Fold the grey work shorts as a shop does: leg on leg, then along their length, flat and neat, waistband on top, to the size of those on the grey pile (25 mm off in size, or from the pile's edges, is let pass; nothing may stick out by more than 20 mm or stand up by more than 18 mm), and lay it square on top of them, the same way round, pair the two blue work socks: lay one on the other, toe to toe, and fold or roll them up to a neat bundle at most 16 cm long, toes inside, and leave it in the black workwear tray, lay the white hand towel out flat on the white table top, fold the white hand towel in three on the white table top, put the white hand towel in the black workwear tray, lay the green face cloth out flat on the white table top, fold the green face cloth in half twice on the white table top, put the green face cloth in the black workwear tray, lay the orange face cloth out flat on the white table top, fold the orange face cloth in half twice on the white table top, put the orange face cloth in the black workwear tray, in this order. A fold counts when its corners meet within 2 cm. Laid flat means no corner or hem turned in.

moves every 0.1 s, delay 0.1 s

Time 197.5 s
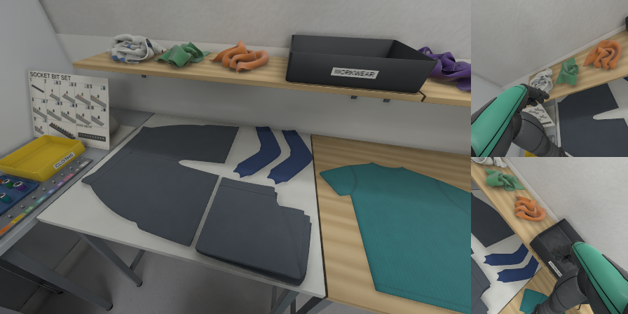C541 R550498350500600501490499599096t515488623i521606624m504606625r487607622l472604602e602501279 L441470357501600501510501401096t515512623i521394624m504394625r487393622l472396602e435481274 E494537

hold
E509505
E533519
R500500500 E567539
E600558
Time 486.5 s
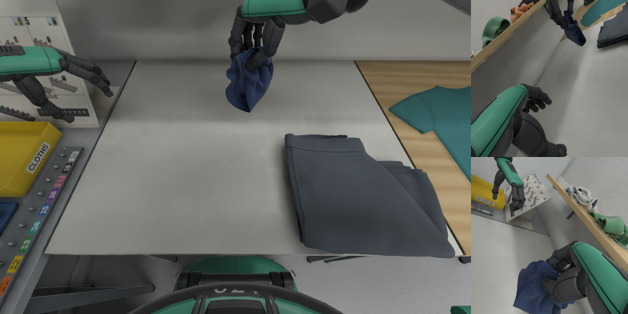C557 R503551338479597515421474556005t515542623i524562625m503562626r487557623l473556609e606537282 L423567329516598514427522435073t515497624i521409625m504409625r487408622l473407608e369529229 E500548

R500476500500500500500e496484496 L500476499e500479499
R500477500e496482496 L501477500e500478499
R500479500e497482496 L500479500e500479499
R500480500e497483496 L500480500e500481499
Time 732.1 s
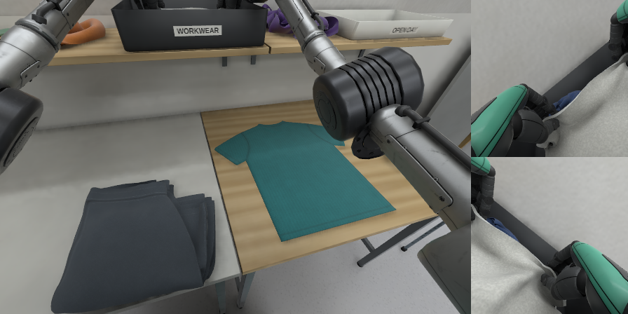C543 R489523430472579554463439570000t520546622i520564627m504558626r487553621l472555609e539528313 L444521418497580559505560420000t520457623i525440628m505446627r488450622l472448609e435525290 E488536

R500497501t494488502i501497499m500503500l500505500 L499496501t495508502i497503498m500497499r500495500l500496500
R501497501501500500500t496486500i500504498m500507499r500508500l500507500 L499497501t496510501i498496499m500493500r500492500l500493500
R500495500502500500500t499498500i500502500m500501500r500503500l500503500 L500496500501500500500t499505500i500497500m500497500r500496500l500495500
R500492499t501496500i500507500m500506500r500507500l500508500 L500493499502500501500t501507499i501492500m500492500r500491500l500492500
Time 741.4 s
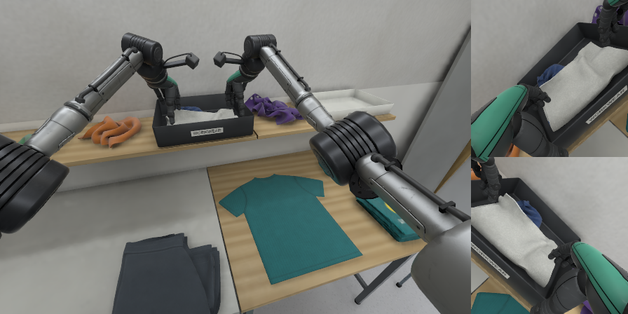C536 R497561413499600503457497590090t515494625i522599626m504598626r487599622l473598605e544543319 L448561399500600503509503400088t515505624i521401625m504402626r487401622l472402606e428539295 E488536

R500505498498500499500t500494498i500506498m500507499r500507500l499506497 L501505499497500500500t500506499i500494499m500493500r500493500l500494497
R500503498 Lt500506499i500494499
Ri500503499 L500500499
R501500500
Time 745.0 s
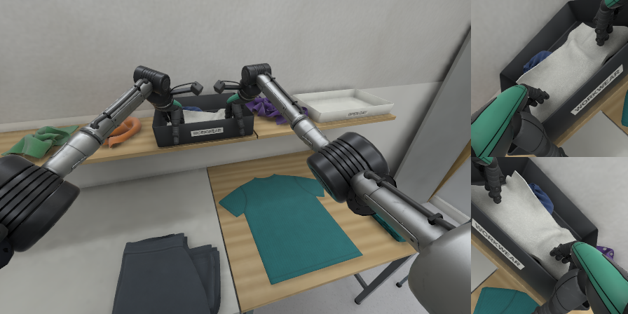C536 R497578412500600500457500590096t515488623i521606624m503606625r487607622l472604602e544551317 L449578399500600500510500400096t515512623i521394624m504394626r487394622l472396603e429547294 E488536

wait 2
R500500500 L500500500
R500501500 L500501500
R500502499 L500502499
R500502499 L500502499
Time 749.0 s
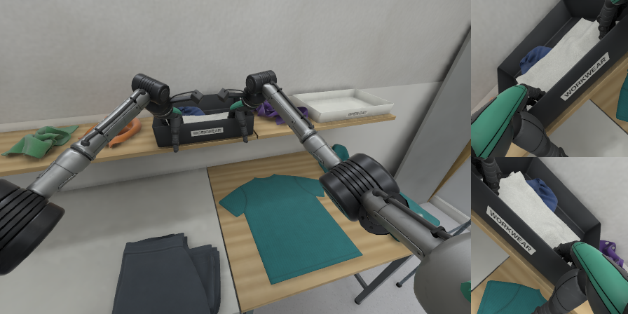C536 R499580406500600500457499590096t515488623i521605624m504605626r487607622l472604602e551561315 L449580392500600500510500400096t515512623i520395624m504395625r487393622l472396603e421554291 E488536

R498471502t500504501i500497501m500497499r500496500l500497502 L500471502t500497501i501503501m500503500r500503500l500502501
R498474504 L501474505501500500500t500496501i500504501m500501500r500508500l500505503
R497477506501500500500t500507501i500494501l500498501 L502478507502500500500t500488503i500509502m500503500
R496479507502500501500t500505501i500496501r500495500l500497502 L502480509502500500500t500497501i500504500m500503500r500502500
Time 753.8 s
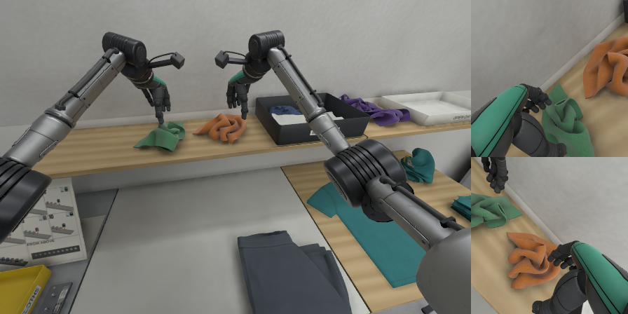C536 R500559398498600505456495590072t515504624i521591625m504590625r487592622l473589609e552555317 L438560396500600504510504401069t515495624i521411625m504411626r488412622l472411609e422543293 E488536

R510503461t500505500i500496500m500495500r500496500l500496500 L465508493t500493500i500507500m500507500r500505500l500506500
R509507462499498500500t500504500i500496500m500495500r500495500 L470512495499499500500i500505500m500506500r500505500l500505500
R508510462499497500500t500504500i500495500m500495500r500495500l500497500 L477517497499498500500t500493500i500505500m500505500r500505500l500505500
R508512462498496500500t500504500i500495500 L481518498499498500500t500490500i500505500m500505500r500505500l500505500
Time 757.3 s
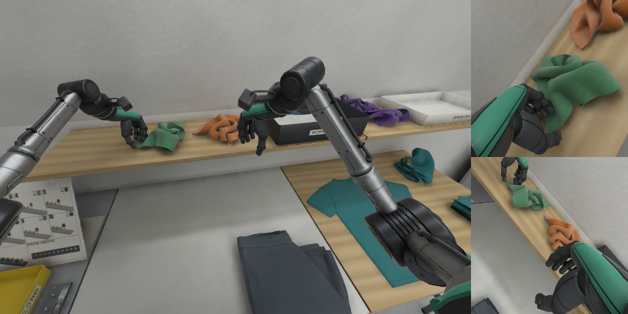C536 R508567362498600504448495585050t515514624i521579626m504579625r487580622l473582609e574577303 L414584392500600499476499403030t515476624i521430625m504431625r488430622l472428609e411552287 E488536

L500504499
L500503499
L500503500
L500503500
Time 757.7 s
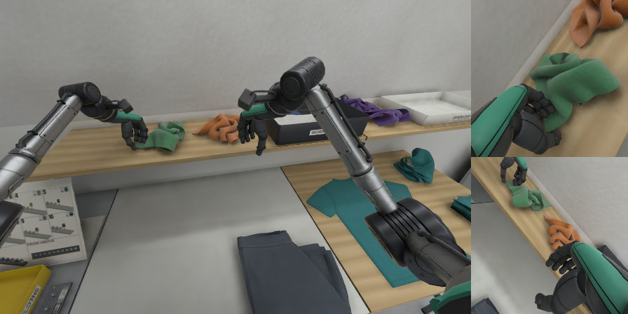C536 R508567362498600504448495585050t515514624i521579626m504579625r487580622l473582609e574577303 L414585392500600499476499403030t515476624i521430625m504431625r488430622l472428609e411553287 E488536

L500504500
L500504500m499499501
L500504499
hold
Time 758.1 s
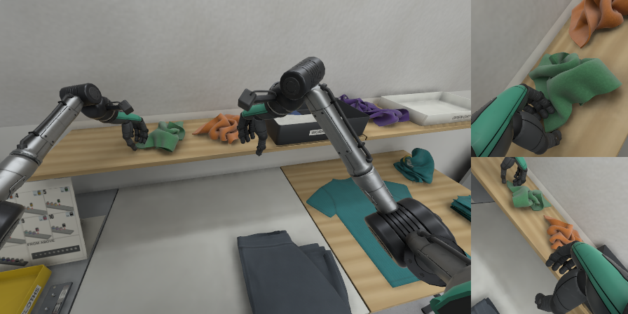C536 R508567362498600504448495585050t515514624i521579625m504579625r487580622l473582609e573577303 L415586392500600500476500403029t515476624i521431625m504432625r488430622l472428609e411553287 E488536

Lm500498501
L499505500
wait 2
Lt500497500i500501501m500501501r500503500l500503500
Li500501500m500500501r500505500l500506500
Lt501488498i500505499m500502500r500505500
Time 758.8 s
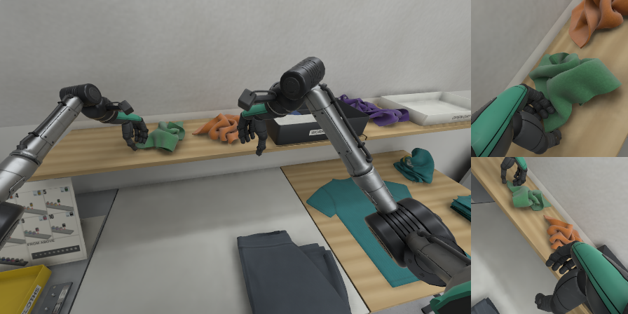C536 R508567362498600504448495585050t515514624i521579625m504579625r487580622l473582609e573577303 L415586392500600500476500403028t515475624i521432625m504432625r488432622l472430609e411553287 E488536

Lt500498500i500502500m500501500r500502500l500502500
Lt501489497i500507499m500503499r500503500l500503500
Lt502480492i500513496m500507498r500503500l500503500
Lt503468486i499519494m500510497r500504500
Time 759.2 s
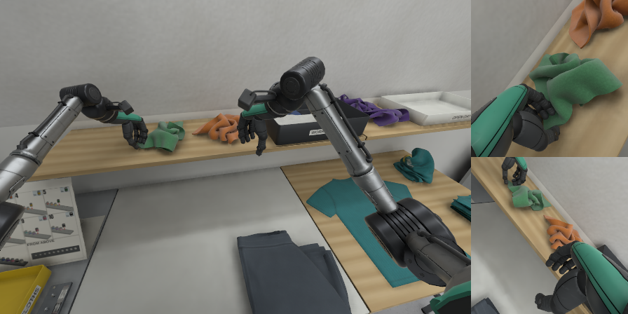C536 R508567362498600504448495585050t515514624i521579625m504579625r487580622l473582609e573577303 L415586392500600500476500403016t516466623i521436625m504434624r488436622l472434609e411553287 E488536

Lt503474487i499516494m500509497l500503500
Lt503480490i499515495r500503500
L499504499t503482491m501506499r500503500l500503500
Lt503485493i500514495r500503500l501503500
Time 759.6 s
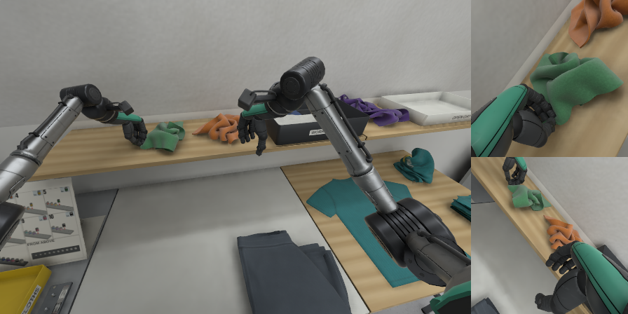C536 R508567362498600504448495585050t515514624i521579625m504579625r487580622l473582609e573577303 L415586392500600500475500403000t516453619i520441624m504440623r488440622l472438609e411553287 E488536

L499505500t502488495i500513496r500503500l501503500
Lt502487494i500514496m500506499r500503500l500503500
Lt502485493i500514495m500507498
Lt502482490i500515494m500508497r500502500l500502500
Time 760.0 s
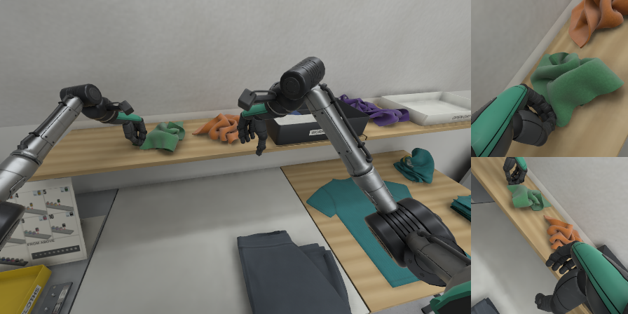C536 R508567362498600504448495585050t515514624i521579625m504579625r487580622l473582609e573577303 L415586392500600500476500403000t516453620i520444624m504441624r488444622l472442609e411553287 E488536

Lt503478488i500516493m500509497r500502500l500502500
Lt503477487
Li499515493m501510497
Lt504476486i498515493r500501500l500502500
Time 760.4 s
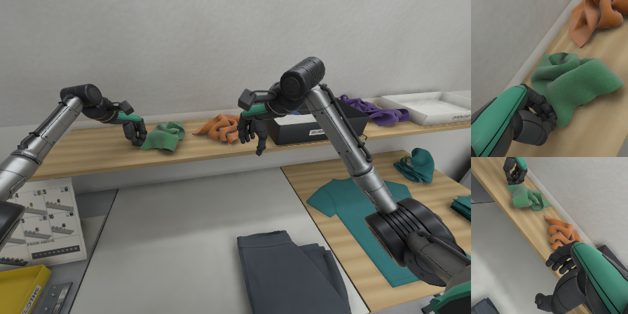C536 R508567362498600504448495585050t515514624i521579625m504579625r487580622l473582609e573577303 L415586392500600500475500403000t516453620i521446623m504442624r488446622l472444609e411553287 E488536

Lm501510496r500501500
L499506499i501517493m500510496
Lr500501500
Lt504475486
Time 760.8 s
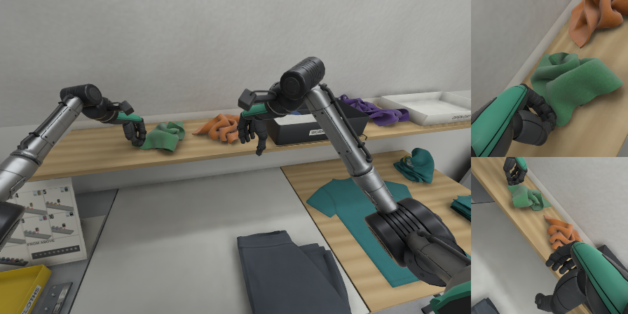C536 R508567362498600504448495585050t515514624i521579625m504579625r487580622l473582609e573577303 L415586392500600500475500403000t516453620i524447624m504443624r488447622l472446609e411553287 E488536

Li494511494m501511496r500502500l500501500
Lt503483491i495507497
hold
L499500500500500500500t504483490i497510495l500501500
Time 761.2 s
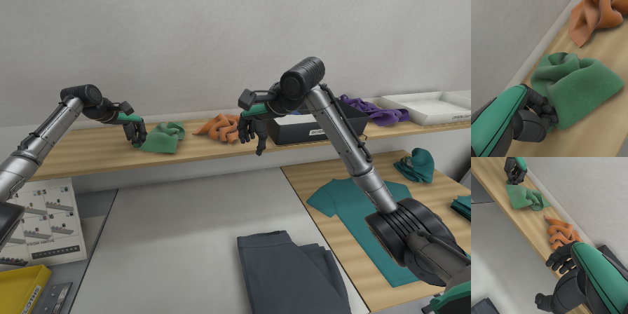C536 R508567362498600504448495585050t515514624i521579625m504579625r487580622l473582609e573577303 L415586392500600500475500403000t515445617i523452622m504444624r488449622l472446609e411553287 E488536

L499497500500499500500t504483489i497512494m501511496r500501500l500502500
L499492498499498499500m501512496
L500485496499498500500i496509496r500501500
L501480496500498500500t506483489i499512494
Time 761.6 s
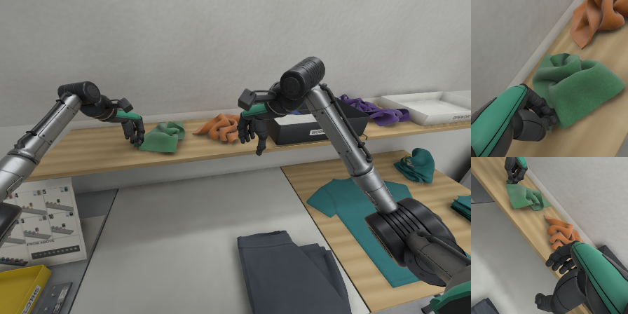C536 R508567362498600504448495585050t515514624i521579625m504579625r487580622l473582609e574577303 L415584391501600499477500403000t512444617i519453622m503443625r488450622l472448609e411553286 E488536

L501479496500497500500t507483489m502513494r500501500
L500478497500497500500t505483489i497509495l500501500
L500479497500498500500
L500480497500498500500i498510495m502513494
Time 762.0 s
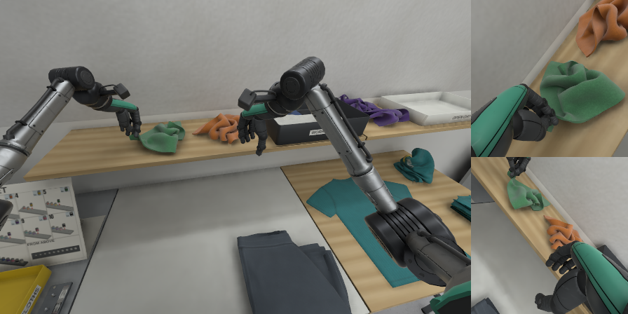C536 R508567362498600504448495585050t515514624i521579626m504579625r487580622l473582609e573577303 L415574390500600500481500402000t513444617i520455622m503443626r488450622l472449609e409551287 E488536

L501485498
L501492499499499500500
hold
L500500500500500500500
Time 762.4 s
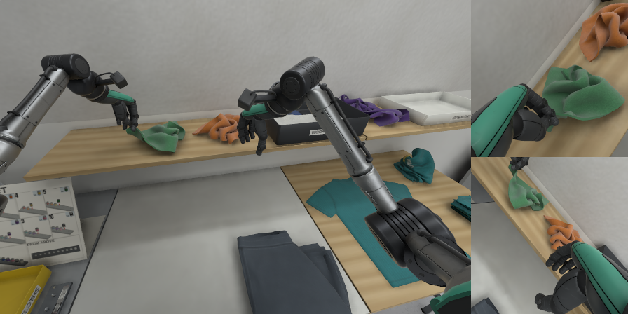C536 R508567362498600504448495585050t515514624i521579626m504579625r487580622l473582609e574577303 L415569389500600499483499401000t514444617i521456621m504443626r488451622l472449609e409548287 E488536

hold
Lr500501500
L500498499
L502489498500499500500
L505480497
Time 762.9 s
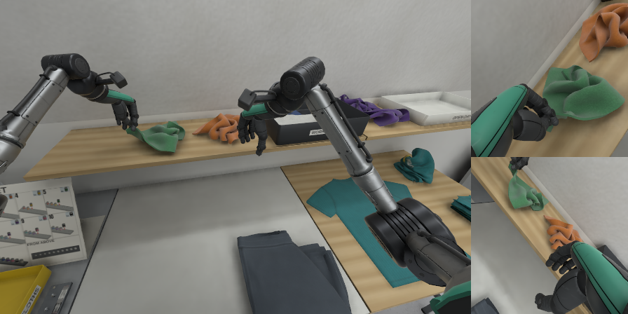C536 R508567362498600504448495585050t515514624i521579626m504579625r487580622l473582609e574577303 L415569389500600499483499401000t514444617i521456621m504443626r488451622l472449609e409548287 E488536

L506475496501498500500
L506474496
L505474496500498500500
L506474496
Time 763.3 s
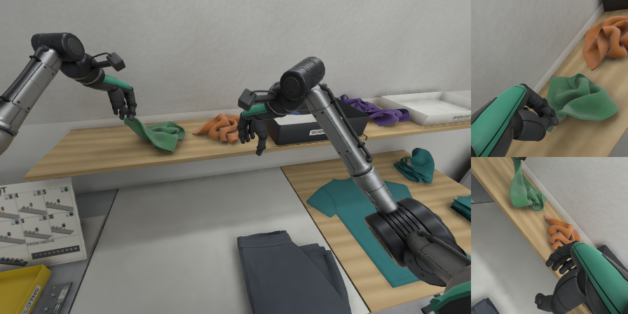C536 R508567362498600504448495585050t515514624i521579626m504579625r487580622l473582609e573577303 L417558388500600500485500401000t514444617i521456621m504443626r488451622l472449609e409545287 E488536

L506475496500499500500
L505475497500498500500
L505475496500498500500
L506475495500498500500
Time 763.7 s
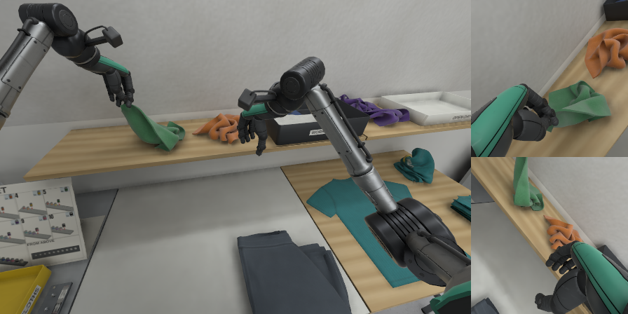C536 R508567362498600504448495585050t515514624i521579625m504579625r487580622l473582609e574577303 L420547386500600500488500401000t514444617i521456621m504442626r488451622l472449609e410540288 E488536

L506476490501498500500
L505479484502497500500
L504480482502496500500
L504480481501497500500e489497494
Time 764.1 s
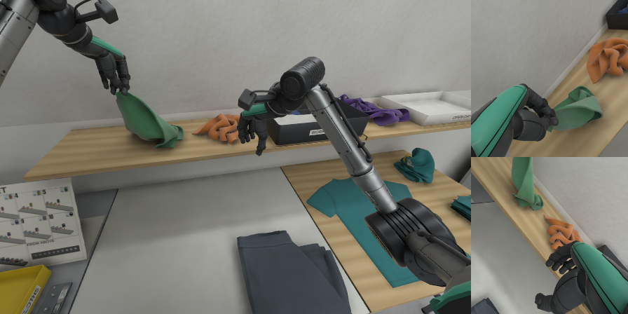C536 R508567362498600504448495585050t515514624i521579625m504579625r487580622l473582609e573577303 L422538381500600502492502400000t514444617i521456621m504442626r488452622l472449609e409537288 E488536

L505480481501497500500
L505480482501496500500
L506480482501496500500
L506481481501497500500
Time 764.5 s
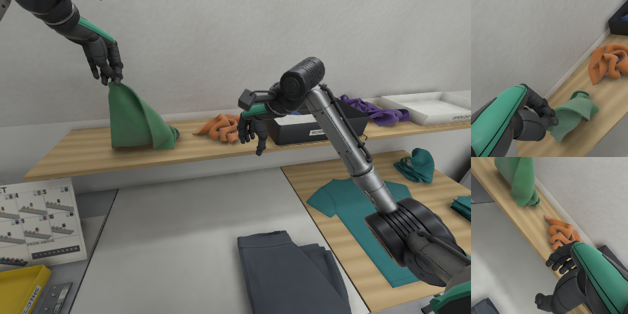C536 R508567362498600504448495585050t515514624i521579626m504579625r487580622l473582609e574577303 L424529373500600505498505400000t514444617i521456621m504442626r488452622l472449609e405537285 E488536

L505488480501498500500
L504496479500498500500
L504500478499498499500
L505500477499498499500
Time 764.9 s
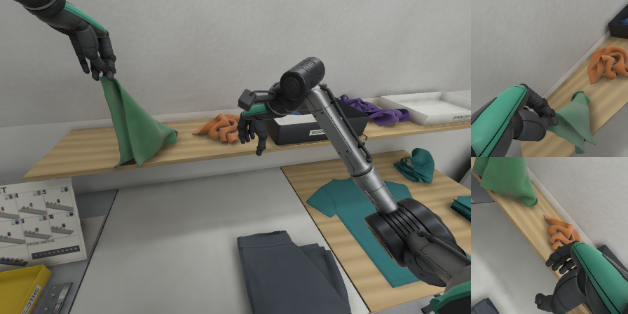C536 R508567362498600504448495585050t515514624i521579625m504579625r487580622l473582609e574577303 L427525364500600506501506400000t514444617i521456621m504442626r488452622l472449609e401538283 E488536

L505499477
L505500478499499500500e489503491
L504500478500498500500e485498488
L504500477500498500500e484494487
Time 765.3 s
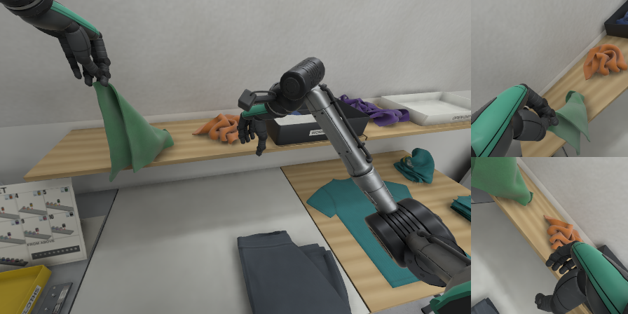C536 R508567362498600504448495585050t515514624i521579625m504579625r487580622l473582609e574577303 L429525354500600506504506400000t514444617i521456621m504442626r488452622l472449609e397541280 E488536

L505500477499498500500e485492487
L504500478e487493488
L504506483499499500500e487496487
L503514487e486499485
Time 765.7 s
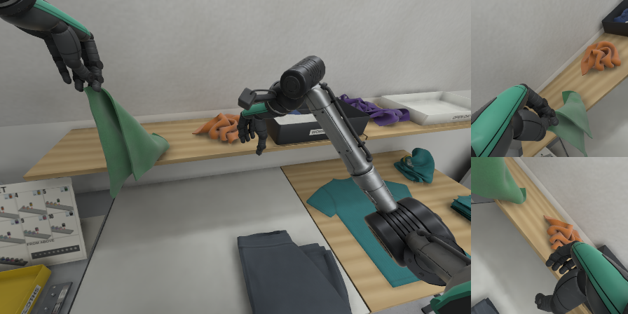C536 R508567362498600504448495585050t515514624i521579626m504579625r487580622l473582609e574577303 L430525345499600506506506400000t514444617i521456621m504442626r488452622l472449609e391537274 E488536

L502516489500499500500e487501485
L502516489500499499500e488504485
L502517488499499499500
L503517488500499500500
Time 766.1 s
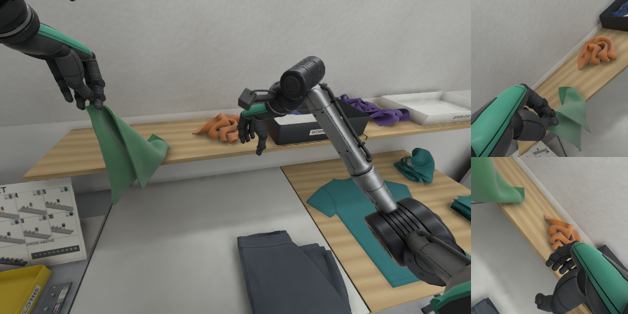C536 R508567362498600504448495585050t515514624i521579625m504579625r487580622l473582609e573577303 L432533340500600506508506401000t514444617i521456621m504442627r488452622l472449609e385539268 E488536

L503518489500499500500
L502516490
L501509494499499500500
L500502498
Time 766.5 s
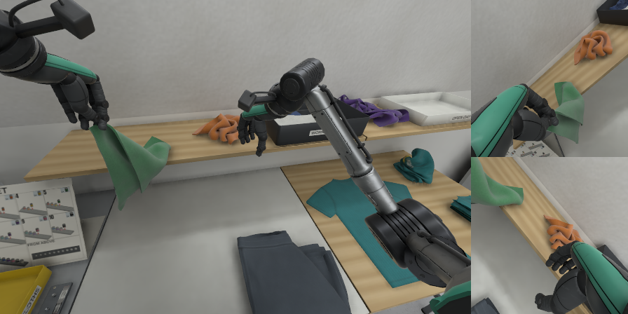C536 R508568362498600504448495585050t515514624i521579625m504579625r487580622l473582609e574577303 L433540336499600506509506401000t514444617i521456621m504442627r488452622l472449609e382543263 E488536

hold
hold
hold
hold
hold
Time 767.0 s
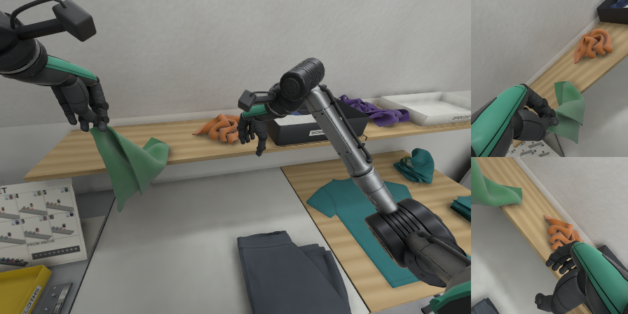C536 R508568362498600504448495585050t515514624i521579626m504579625r487580622l473582609e574577303 L433540335499600505510505401000t514444617i521456621m504442627r488452622l472449609e382543263 E488536

hold
hold
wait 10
L502499494502496500500
L504499489503492500500
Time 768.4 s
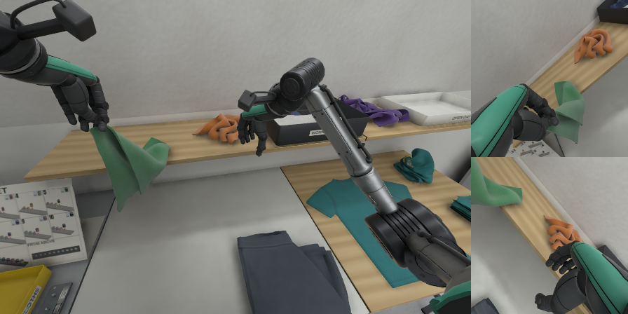C536 R508568362498600504448495585050t515514624i521579625m504579625r487580622l473582609e574577303 L433540335499600505510505401000t514444617i521456621m504442627r488452622l472449609e382543263 E488536

L505498487503490500500e497495497
L506498487503490499500e496488495
L506498488504490499500e496485494
L505497488503490500500e496484495
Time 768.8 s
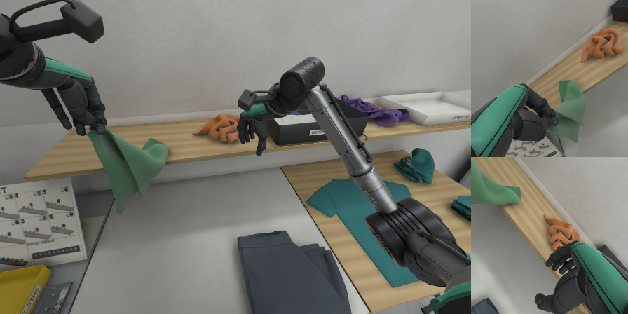C536 R508567362498600504448495585050t515514624i521579626m504579625r487580622l473582609e574577303 L435540331499599510523510403000t514444617i521456621m504442627r488452622l472449609e381540262 E488536

L505498487503491500500e498484496
L505499487503491500500e500486497
L505497488503491499500e500486498
L505499489503490499500m500515493e501485499
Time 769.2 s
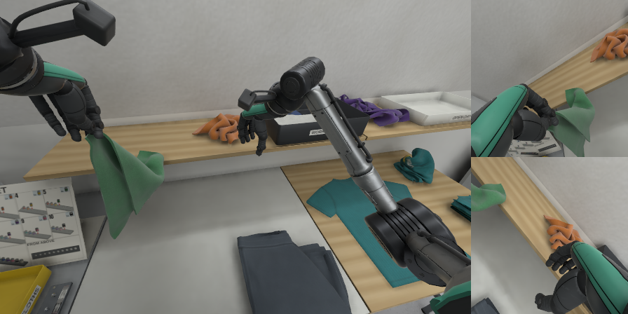C536 R508567362498600504448495585050t515514624i521579626m504579625r487580622l473582609e574577303 L437539325497599515537515408000t514444617i521456621m504442627r488452622l472449609e380534260 E488536

L504504495503490499500e501488500
L502508501503490498500e502491501
L501511504502490498500t506482489e501492501
R500500500 L501511505502491498500e503491502
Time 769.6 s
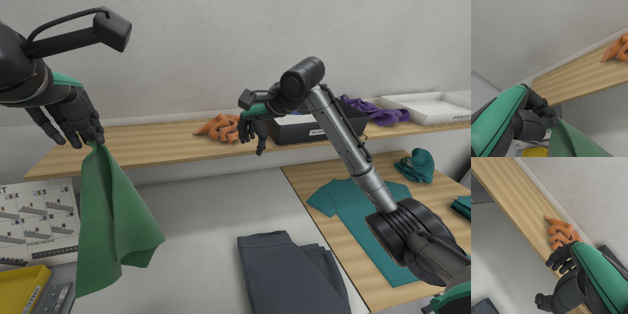C536 R508567362498600504448495585050t515514624i521579625m504579625r487580622l473582609e573577303 L438541323497598520551518416000t513444617i521456621m502443626r488452622l472449609e380529259 E488536

L502511505503491498500e502492502
L502511504504490498500e503492503
L502510504504490498500e504491504
L501511504503490498500e504491504
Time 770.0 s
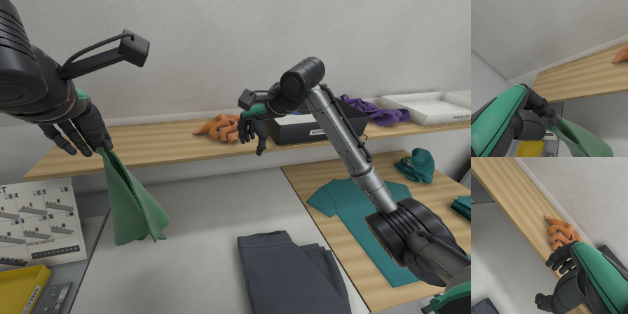C536 R508567362498600504448495585050t515514624i521579625m504579625r487580622l473582609e574577303 L439546325497597523563520425000t513443617i521456622m502443626r488452622l472449609e381525260 E488536

L501511504503490498500e505491505
L501511504503490498500e506492506
L501511504503490498500e507490506
L502511504503490497500e507490506
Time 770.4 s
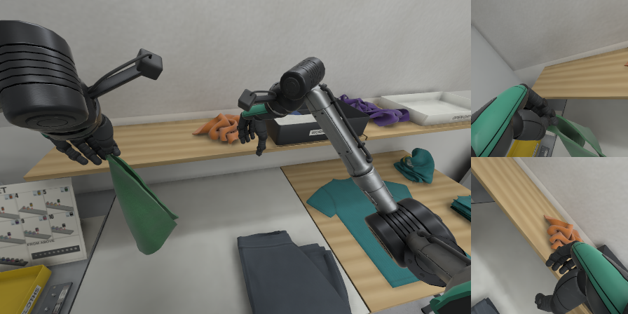C536 R508567362498600504448495585050t515514624i521579625m504579625r487580622l473582609e574577303 L439551328496596528574521437000t513443617i521456622m502443626r488452622l472449609e383521262 E488536

L502510504503490497500e508491507
L502511504503490498500e508490507
L501511504503490498500e510489507
L502511505503490498500e510489508
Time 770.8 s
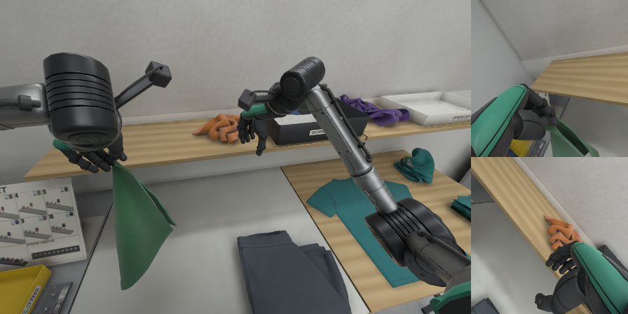C536 R508567362498600504448495585050t515514624i521579625m504579625r487580622l473582609e574577303 L440556330496595531584521450000t513443617i521456622m502443626r488452622l472449609e387517265 E488536

L502511505503490498500e510489508
L502511504503491498500e511490508
L502511504503491498500e510491507
L501510504503491498500e512491507
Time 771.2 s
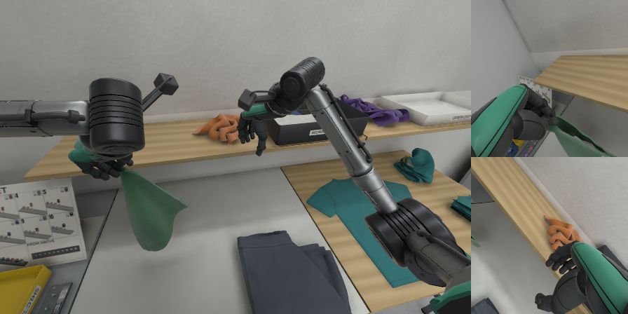C536 R508567362498600504448495585050t515514624i521579626m504579625r487580622l473582609e574577303 L441561332494593535591520464000t513443617i521456622m502444626r488452622l472449609e391512269 E488536

L500506502502494499500i498510495e508494504
hold
hold
hold
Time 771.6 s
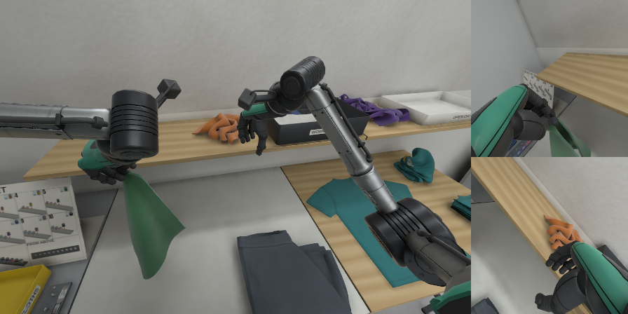C536 R508567362498600504448495585050t515514624i521579626m504579625r487580622l473582609e573577303 L441563333492593537594519472000t513443617i521455622m502444626r488452622l472449609e394510271 E488536

L500499500
hold
hold
hold
